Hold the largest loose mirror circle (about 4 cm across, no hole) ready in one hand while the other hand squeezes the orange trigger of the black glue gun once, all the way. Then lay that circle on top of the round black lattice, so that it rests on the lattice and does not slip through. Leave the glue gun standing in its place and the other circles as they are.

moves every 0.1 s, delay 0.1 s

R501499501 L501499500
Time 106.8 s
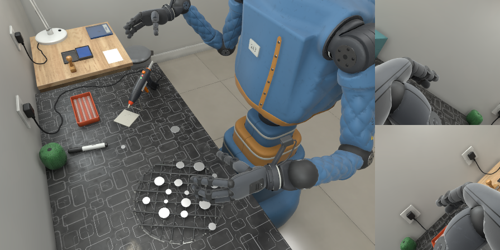C546 R458623484474526407404502528096t517487622i529606624m506607625r482607621e549666533 L516640340420523555558511580096t517513622i529394624m506393625r482393621e631663369

Lm500502500
Lm500519499r501511502
Lm500544486r504542495
R501498500 Li500501500m500555464r505563468
Lm500542457r504552450
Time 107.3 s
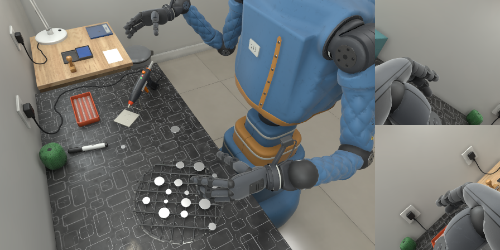C546 R458623484474526407404502528096t517487622i529606624m506607625r482607621e549666533 L516640340420523555558511581086t517513622i529394624m506427617r485422621e631663369

Lm500519469r501524456
hold
Lm500501494r500501493
Lm500500495r500499495
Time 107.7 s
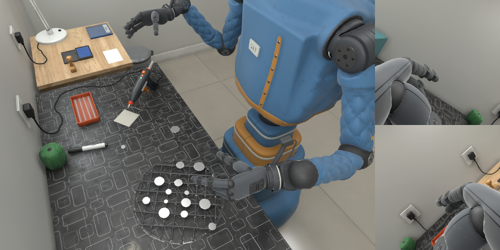C546 R458622484474526407404502528096t517487622i529606624m506607625r482607621e549666533 L516640340420523555558511581071t517513622i529395624m506456579r487460571e631663369

Rm500498500
Rm500481499r501490501
Rm500456486r504458495
Ri500499500m500445464r505437468
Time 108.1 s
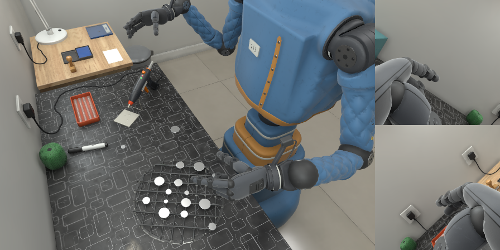C546 R458622484474526407404502528092t517487622i529606624m506585622r483591622e549666533 L516640340420523555558511580071t517513622i529395624m506456575r487459567e631663369

Rm500458457r504448448
Rm500481469r501476454
hold
Rm500499494r500500492
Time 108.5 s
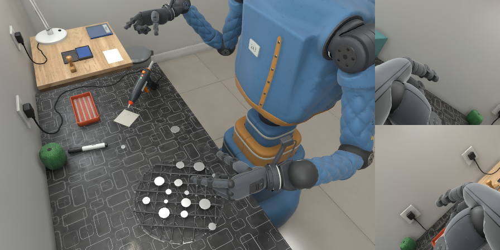C546 R458622484474526407404502528071t517487622i529605624m506544581r487540571e549666533 L516640340420523555558511580071t517513622i529395624m506456575r487459567e631663369

Ri500499501m500500495 Li500501501
R500500500500499500500t500506502i499490502 L500499503499501500500t500494502i499511502
R499502500501497499500t500511502 L499500507497501500500t500489502i498517500
R497504500503495498500t500512501i499493500r500501500 L497502513494503499500t500488501
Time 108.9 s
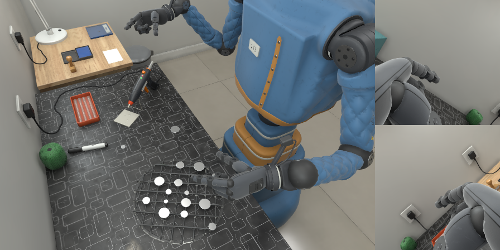C546 R458623484476527407403503526062t517492623i528597625m506544575r487540567e548665534 L516640341420524555559513580060t517508623i528406625m506456575r487459567e631663369

R494507500505492497500t500506500i500497499 L496504519491505498500t500489499i499510492
R492511498507489496500t500503500i500497500 L494506524487506497500t500490494i499510486
R491513497507487495500t500503500i500496500 L491508529485507496500t500488487i499509486
R492513496508486495500t500511501i499489501m500500498r500500498 L490509530485508496500t500488485i500503493
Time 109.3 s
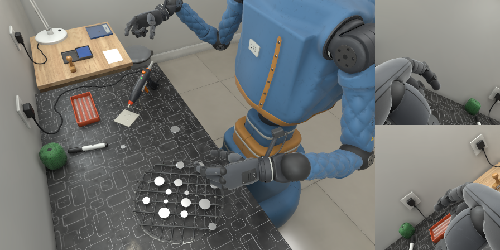C546 R456627483489535407401506513053t517499624i528593625m506544575r487541567e543662540 L513643349425536556565522573039t517494621i527420614m506456575r487459567e631663368

R494513496508486495500t500503500i500497500m500500499r500500499 L489511529485508497500t500493493i500499500
R495513496508486495500t500499500i500502500m500500501r500499500 L489512529484508497500t500495502i499507498m500500498r500500498
R495514495508486495500r500500501 L489512529484508496500t500500499i500502499m500500501r500501500
R494514495509486495500m500500501r500500501 L489513530485508496500t500497498i500503499m500500499r500500499
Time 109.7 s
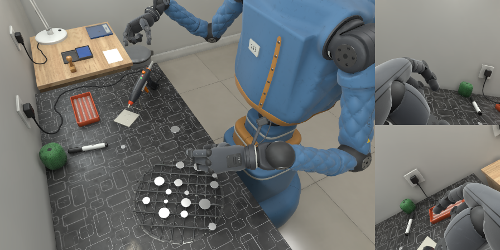C546 R453634481513546412401513493047t517503624i527590625m506544575r487540566e533656547 L508649362434553554575534557027t517484612i527425610m506456574r487459566e628663367

R493514496509486495500 L488513530485507497500t500501496i500497500m500500501r500500501
R493515496508486495500 L489513531485507497500
R493516495508486495500 L490512532485508496500
R493516494508486495500 L491512533484508496500
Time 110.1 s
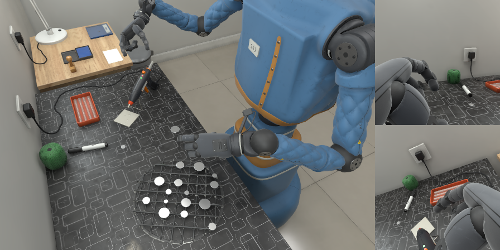C546 R450643479537555425407525472049t517502624i528591625m506544575r487540567e519648549 L503657377445570546583541537028t517485608i527423609m506456575r487460567e621664367

R493517494508486495500 L492511533484508497500t500500499
R494517495508486495500 L494511534485508497500
R494517495509486495500 L495511534485508496500
R493518494509486496500 L496510535485507496500
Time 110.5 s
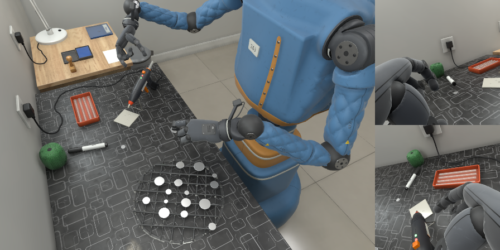C546 R448650477555558440416535458049t517502624i528591625m506544575r487540567e510643547 L500662390453581535588543519028t517485608i527423609m506456575r487460567e616666370

R493519494508486496500 L497510534485507496500e482504515
R494519493508486495500 L497511534485508497500e482504515
R494519493508486495500 L496512534485508497500e481502513
R495518493508487496500 L496512532486507496500e480500507
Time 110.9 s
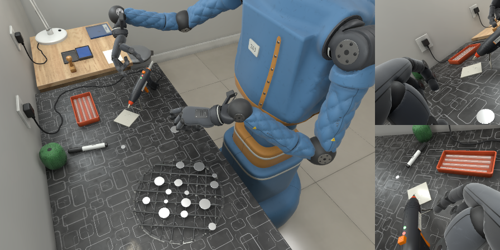C546 R445660475572559464432548445049t517502624i528591625m506544575r487540567e497636535 L498669406462591518592539497028t517484608i527423609m506456575r487460567e606668377

R496516495507489497500 L496511528487507497500e479497499
R497512496505491497500 L497510521490505498500e482496494
R499507497504494498500 L498506513494503499500e486496493
R500502498 L499502506497502499500
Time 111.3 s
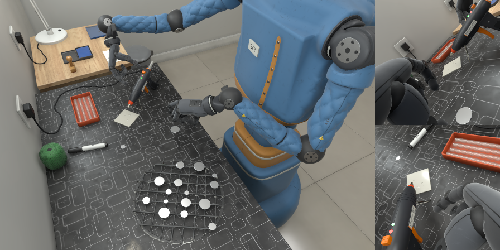C546 R443666474579558479443556440049t517502624i528591625m506544575r487540567e491632526 L496674415466594506592535484028t517484608i527423609m506456575r487460567e599667376

L501500502
hold
hold
hold
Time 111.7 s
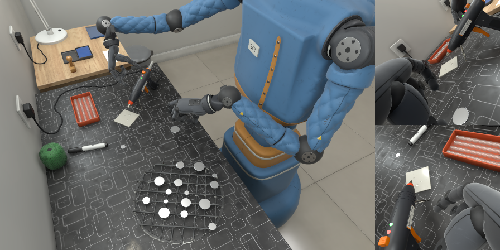C546 R443667474579558480443556440049t517502624i528591625m506544575r487540567e491632526 L496674416467594506593534483028t517484608i527423609m506456575r487460567e598666376

hold
hold
R503498499 L502498499
R503497499
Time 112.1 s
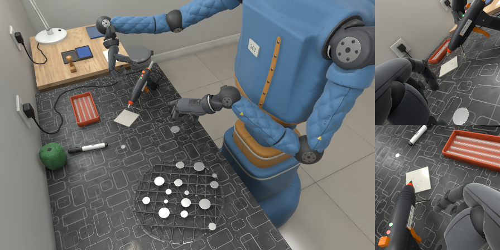C546 R443667474579558480443556440049t517502624i528591625m506544575r487540567e491632526 L496674416467594506593534483028t517484608i527423609m506456575r487460567e598666376

hold
R501498500
hold
L501499500
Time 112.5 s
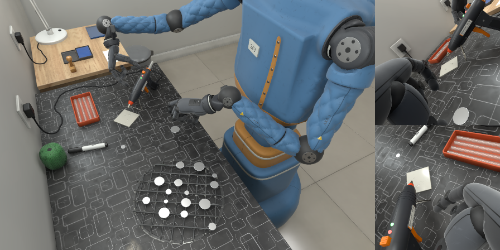C546 R443666474579558480443556440049t517502624i528591625m506544575r487540567e491632526 L496674416467594506593534483028t517484608i527423609m506456575r487460567e598666376

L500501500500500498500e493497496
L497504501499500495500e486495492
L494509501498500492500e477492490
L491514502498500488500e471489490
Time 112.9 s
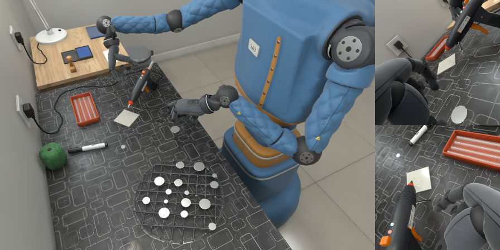C546 R443666474579558480443556440049t517502624i528591625m506544575r487540567e491632526 L495676416472596505594529483028t517484608i527423609m506456575r487460567e596665374

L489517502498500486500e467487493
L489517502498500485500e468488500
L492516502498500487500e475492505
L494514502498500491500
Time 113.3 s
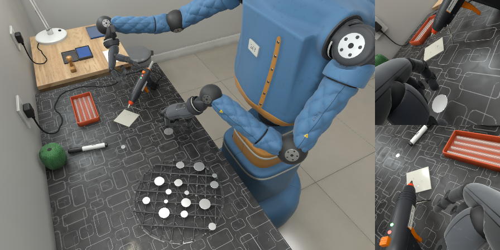C546 R443666474579558480443556440049t517502624i528591625m506544575r487540567e491632526 L490685417495600501598506482028t517484608i527423609m506456575r487460567e581660372

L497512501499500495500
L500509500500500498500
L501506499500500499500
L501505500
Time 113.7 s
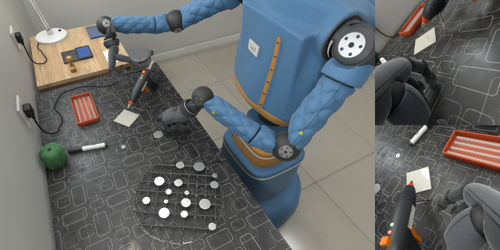C546 R443666474579558480443556440049t517502624i528591625m506544575r487540567e491632526 L490689417500600500598500482028t517484608i527423609m506456575r487460567e579660374

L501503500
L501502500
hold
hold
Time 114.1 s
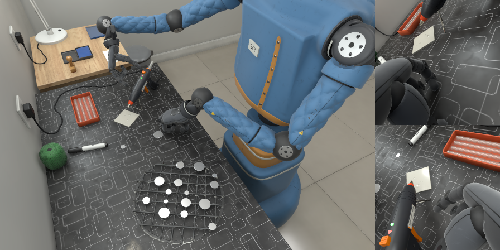C546 R443666474579558480443556440049t517502624i528591625m506544575r487540567e491632526 L489690417500600500598500482028t517484608i527423609m506456575r487460567e579660374

L502499500
L501496499
L500491499
L497485498
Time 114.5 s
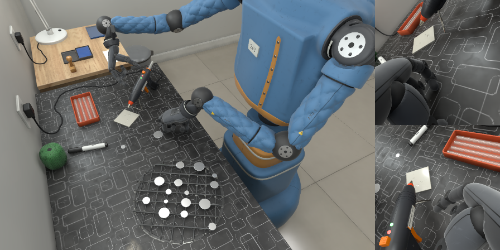C546 R443666474579558480443556440049t517502624i528591625m506544575r487540567e491632526 L489689417500600500598500482028t517484608i527423609m506456575r487460567e579660374

L489484495
L482487491
L477495488
L475501487
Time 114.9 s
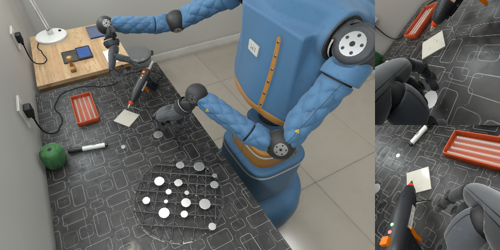C546 R443666474579558480443556440049t517502624i528591625m506544575r487540567e491632526 L482684414500600500598499482028t517484608i527423609m506456575r487460567e572656374

L479505489
L486509492
L493510496
L497508499
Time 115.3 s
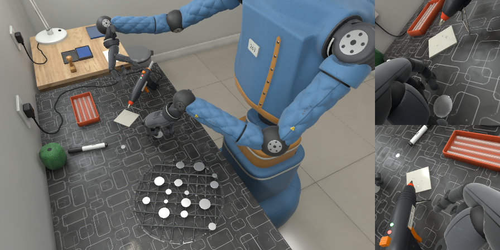C546 R443666474579558480443556440049t517502624i528591625m506544575r487540567e491632526 L475688410501600500598499482028t517484608i527423609m506456575r487460567e568654374

L500507500
L501506500
L502504499
L502505499
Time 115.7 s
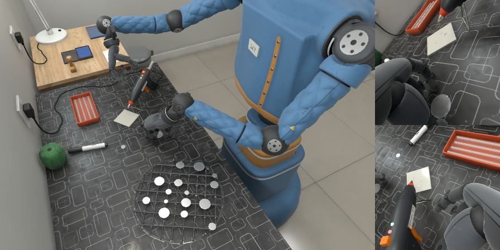C546 R443666474579558480443556440049t517502624i528591625m506544575r487540567e491632526 L474690410500600500598500482028t517484608i527423608m506456575r487460567e568654375

hold
hold
L502504499
Lt500497500i500502501
